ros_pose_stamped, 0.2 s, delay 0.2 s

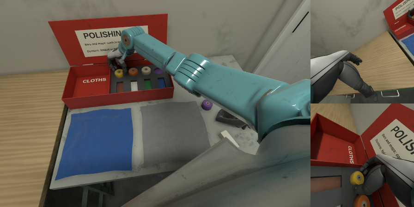R 678 -176 890, -1 0 -100, 90 43 0, 47, tips 15 16 124, 21 77 125, 4 77 125. L 334 459 1198, 0 0 -100, -100 0 0, 96, tips 15 12 123, 21 -106 124, 4 -106 125. Base. Head -31 54. Camera 117 -38 1390, 50 -30 -81, -52 -85 0
right_pose: {position: {x: 0.6783, y: -0.1758, z: 0.8896}, orientation: {x: -0.533, y: -0.846, z: 0.000, w: 0.003}}
right_gripper: {position: 0.0467}
right_thumb: {thumb_x: 0.0146, thumb_y: 0.0155, thumb_z: 0.1241}
right_index: {index_x: 0.0212, index_y: 0.0774, index_z: 0.1253}
right_middle: {middle_x: 0.0036, middle_y: 0.0771, middle_z: 0.1251}
left_pose: {position: {x: 0.3343, y: 0.4585, z: 1.1980}, orientation: {x: 0.707, y: -0.707, z: 0.000, w: 0.000}}
left_gripper: {position: 0.0960}
left_thumb: {thumb_x: 0.0152, thumb_y: 0.0119, thumb_z: 0.1231}
left_index: {index_x: 0.0212, index_y: -0.1056, index_z: 0.1243}
left_middle: {middle_x: 0.0041, middle_y: -0.1062, middle_z: 0.1253}
base: {forward: 0.0000, left: 0.0000, turn_left: 0.000}
head: {pan: -0.547, tilt: 0.951}

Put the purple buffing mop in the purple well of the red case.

right_pose: {position: {x: 0.6647, y: -0.1819, z: 0.9458}, orientation: {x: -0.533, y: -0.846, z: 0.000, w: 0.003}}
right_thumb: {thumb_x: 0.0148, thumb_y: 0.0157, thumb_z: 0.1241}
right_index: {index_x: 0.0212, index_y: 0.0776, index_z: 0.1254}
right_middle: {middle_x: 0.0036, middle_y: 0.0781, middle_z: 0.1251}
left_pose: {position: {x: 0.3342, y: 0.4585, z: 1.1980}, orientation: {x: 0.707, y: -0.707, z: 0.000, w: 0.000}}
base: {forward: 0.0000, left: -0.0001, turn_left: 0.000}
head: {pan: -0.545, tilt: 0.951}
